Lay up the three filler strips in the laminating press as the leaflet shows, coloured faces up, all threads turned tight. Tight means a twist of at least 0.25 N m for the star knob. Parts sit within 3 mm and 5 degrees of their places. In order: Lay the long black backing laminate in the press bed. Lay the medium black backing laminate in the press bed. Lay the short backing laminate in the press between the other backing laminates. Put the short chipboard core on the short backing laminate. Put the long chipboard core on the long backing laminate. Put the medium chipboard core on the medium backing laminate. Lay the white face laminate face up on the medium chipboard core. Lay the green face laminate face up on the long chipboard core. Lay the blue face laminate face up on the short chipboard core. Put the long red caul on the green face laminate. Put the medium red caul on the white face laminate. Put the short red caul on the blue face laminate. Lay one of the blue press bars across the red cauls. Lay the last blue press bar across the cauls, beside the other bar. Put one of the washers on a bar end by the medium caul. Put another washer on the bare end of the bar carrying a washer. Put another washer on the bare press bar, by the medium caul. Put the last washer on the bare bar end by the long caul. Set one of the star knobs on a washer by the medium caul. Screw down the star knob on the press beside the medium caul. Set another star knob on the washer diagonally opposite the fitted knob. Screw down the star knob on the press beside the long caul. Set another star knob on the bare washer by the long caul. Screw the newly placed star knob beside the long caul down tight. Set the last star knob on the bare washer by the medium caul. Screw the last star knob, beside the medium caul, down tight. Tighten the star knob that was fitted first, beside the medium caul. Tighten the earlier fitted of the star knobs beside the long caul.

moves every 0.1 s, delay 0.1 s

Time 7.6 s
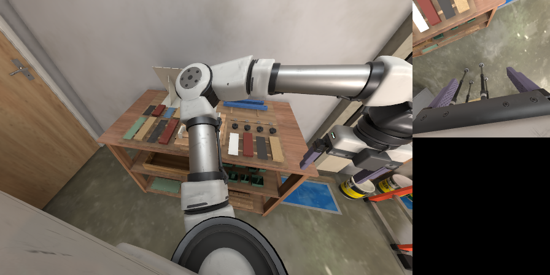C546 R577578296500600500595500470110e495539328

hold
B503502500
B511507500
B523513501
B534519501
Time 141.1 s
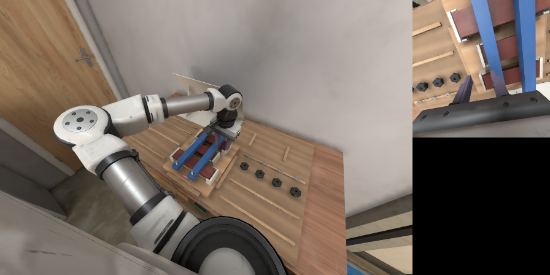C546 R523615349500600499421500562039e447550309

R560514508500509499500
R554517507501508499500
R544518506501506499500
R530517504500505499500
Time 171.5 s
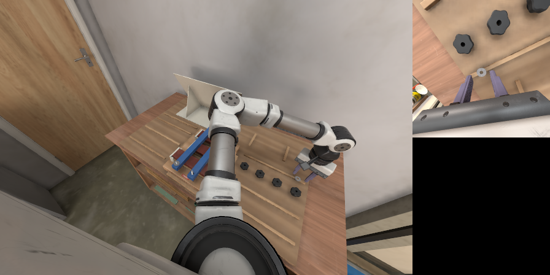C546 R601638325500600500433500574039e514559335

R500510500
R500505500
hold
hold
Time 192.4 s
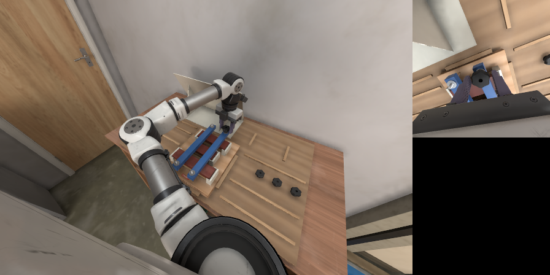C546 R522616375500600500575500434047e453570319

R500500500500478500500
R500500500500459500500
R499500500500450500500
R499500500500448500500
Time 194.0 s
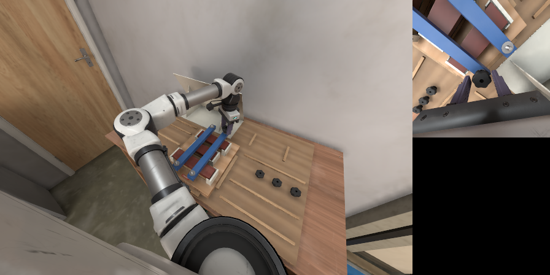C546 R522616375500600500446500584047e453562318

R500499500500470500500
R500500500501489500500
hold
R500500500500500500481
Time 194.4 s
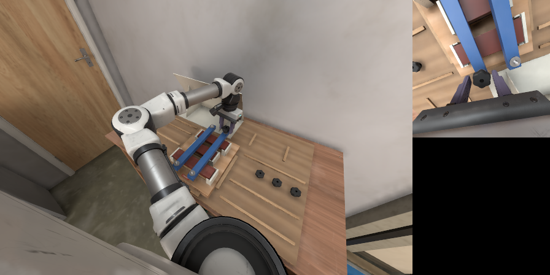C546 R522616375500600500425500566047e453561318

hold
hold
hold
R500500500500504500500
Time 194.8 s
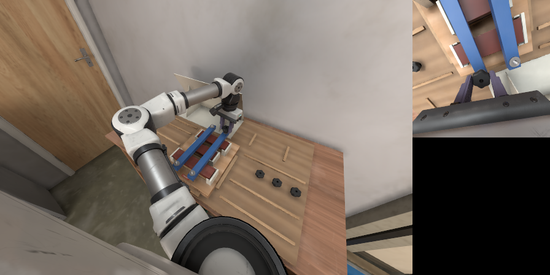C546 R522616375500600500425500566037e453561318

R500500500500522500500
R500500500500542500500
R500500500500551500500
R500500499500552500500
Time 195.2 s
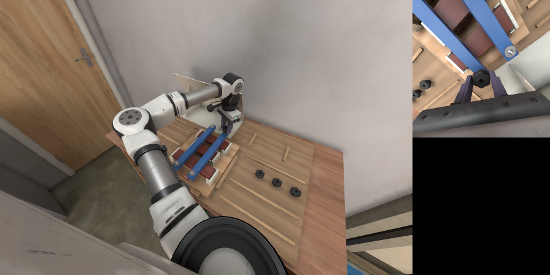C546 R522616375500600500468500595037e453563318

R501500499500552500500
R500500499500552500500
R500500499499552500500e499510501
R500500499499552500500
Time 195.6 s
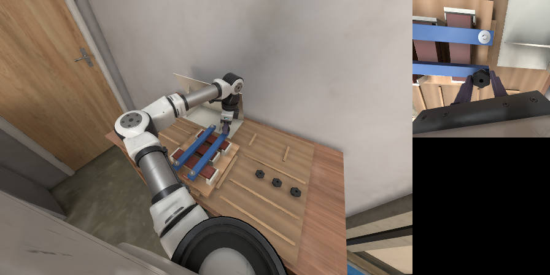C546 R522616375500600500544500590037e453566319

R500500499500552500500
R500500499500552500500
R500500499499552500500
R500500499500552500500
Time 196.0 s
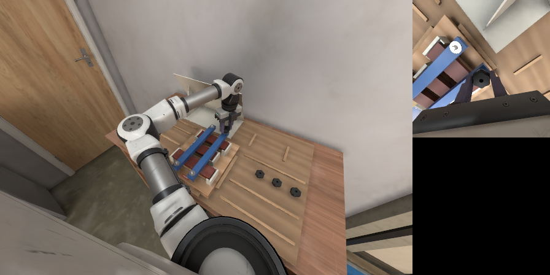C546 R522616375500600500595500532037e453568319

R500500499500552500500
R500500499499552501500
R500500499500552500500
R500500499500548500511
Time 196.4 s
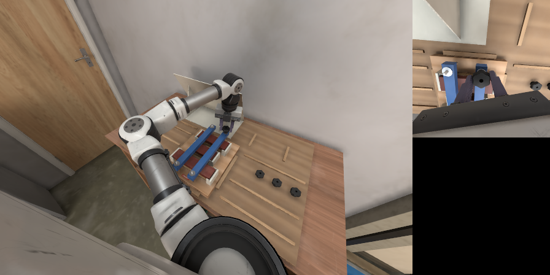C546 R522616375500600500590500456037e453570319

R500500499500530501500
hold
hold
R500500499500500500500
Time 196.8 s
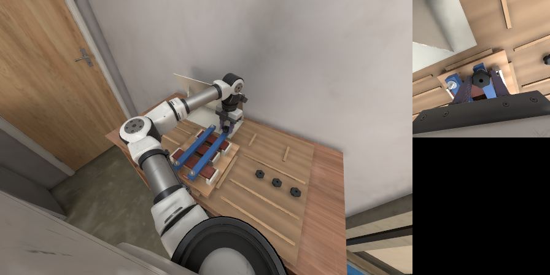C546 R522616375500600500575500434048e453570320

hold
R499501500500496500500
R500500500500478500500
R500500500500459500500
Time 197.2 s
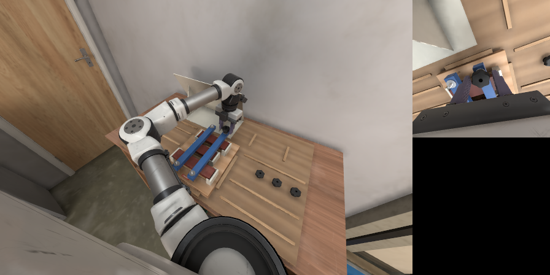C546 R522616375500600500583500445048e453570319

R500500501500450500500
R500500501500448500500e500500500
R500500500500448500500
R500500500500448500500
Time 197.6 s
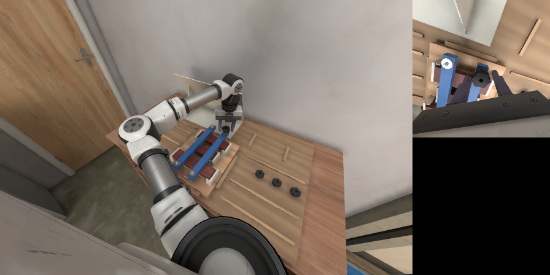C546 R522617375500600500598500518048e453569319

R499499500500448500500
R500500500500448500500
R500500500500448500500
R500500500500448500500
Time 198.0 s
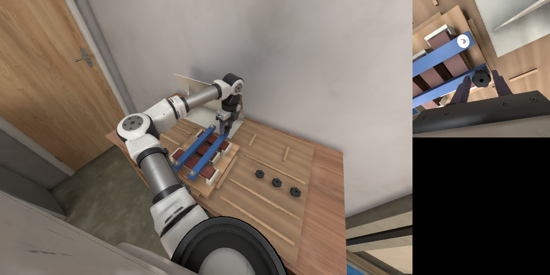C546 R522616375500600500557500582048e453567319

R500500500500448500500
R500500500500448500500
R500500500500448500500
R500500500500448500500
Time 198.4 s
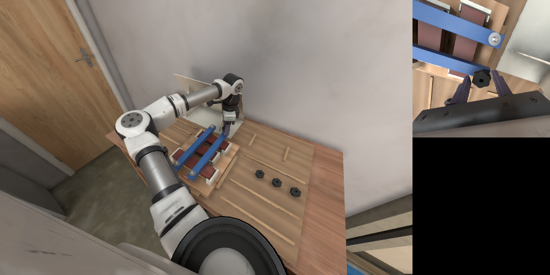C546 R522616375500600500481500598048e453564319

R500500500500448500500
R500500500500452500500e500497499
R500500500500470500500
hold
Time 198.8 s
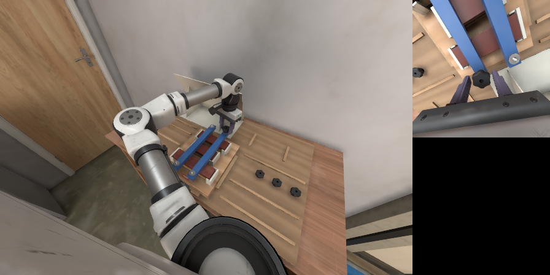C546 R522616375500600499426500567048e453562318

hold
R500500500501500500480
hold
hold
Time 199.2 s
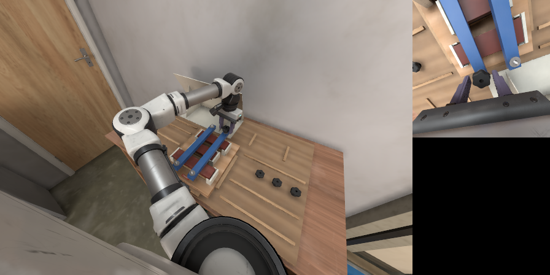C546 R522616375500600500425500566048e453562318

hold
hold
hold
R500500500500504500500
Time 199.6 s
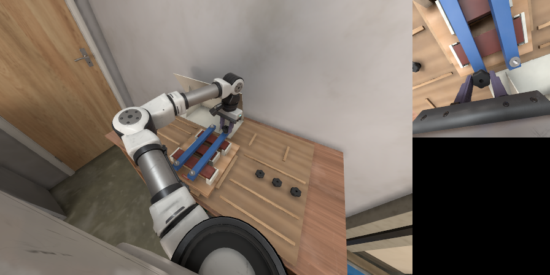C546 R522616375500600500425500566037e453562318

R500500500500522500500
R500500500499541500500
R500500499499550500500
R500500499500552500500
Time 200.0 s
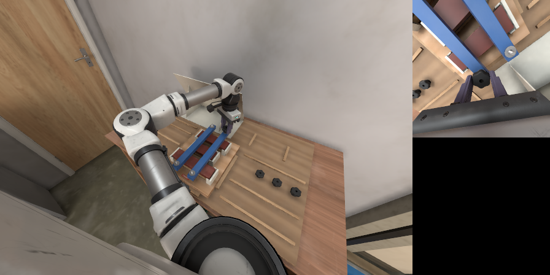C546 R522616375500600500467500594037e453563318

R500500499499552500500
R500500499499552500500
R500500499499552500500
R500500499499552500500
